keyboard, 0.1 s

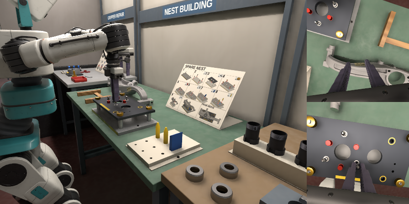R -199 288 979, 0 100 -1, 55 -1 -83, 13. L -191 206 1294, 0 100 0, -85 0 52, 44. Base. Camera 384, 0 30 95, 100 0 0

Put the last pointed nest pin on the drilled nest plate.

R> x13
